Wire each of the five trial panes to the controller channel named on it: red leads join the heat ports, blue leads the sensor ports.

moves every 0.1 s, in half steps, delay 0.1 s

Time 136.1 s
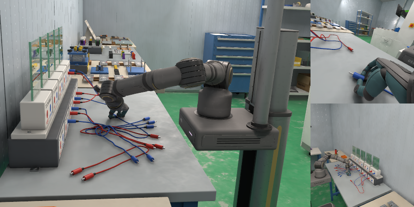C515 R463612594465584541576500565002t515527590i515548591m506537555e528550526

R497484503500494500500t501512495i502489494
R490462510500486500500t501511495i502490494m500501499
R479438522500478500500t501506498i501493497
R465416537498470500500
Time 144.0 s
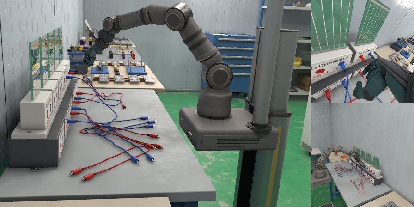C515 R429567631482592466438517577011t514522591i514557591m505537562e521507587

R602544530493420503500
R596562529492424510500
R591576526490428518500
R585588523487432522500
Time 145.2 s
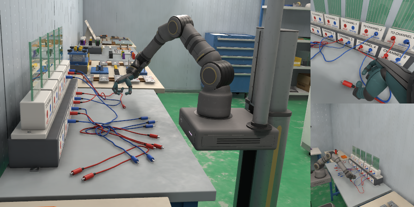C515 R466600640511584447402501481011t514522591i514557591m505537562e524519619

R500504498500496500500
hold
hold
hold
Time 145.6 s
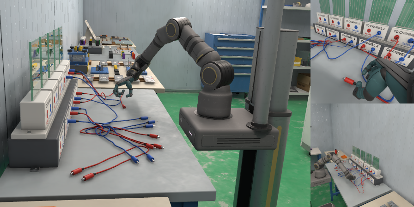C515 R467602639512584447403500477011t514522591i514557591m505537562e523520620

R503510486500498500500
R506522475500496500500
R508540465500494500500
R505550466500494500500
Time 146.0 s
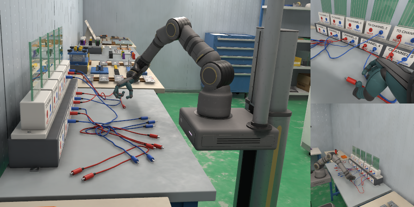C515 R467604637513584447403500476011t514522591i514557591m505537562e523520620

R504548474
R501538486
R501522494
hold
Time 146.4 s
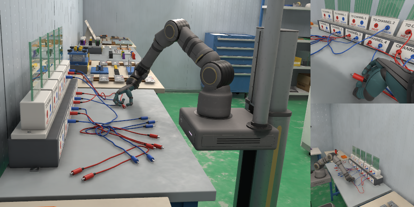C515 R468611633514584447404500474011t514522591i514557591m505537562e522522620

hold
Rt500503500i500497500
Rt500505500i500495500
hold
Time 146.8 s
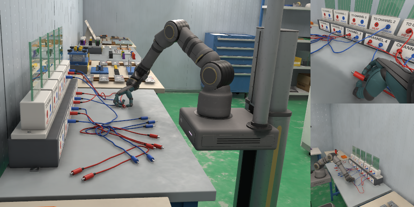C515 R468612633514584447404500474010t515524590i514556591m505537562e521523621

Ri501495500
Ri501495500
Rt500501500i501495500
Rt500498500i500499500
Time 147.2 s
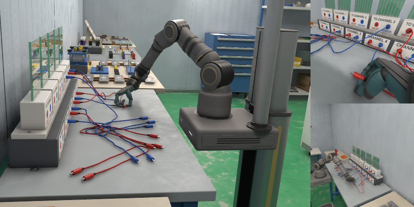C515 R468612633514584447404500474003t515527591i515550592m505537562e521523620

Rt500501498i500497498
Rt501506497i501494496m500500497
Rt501509496i502491495
Rt501505498i501495498
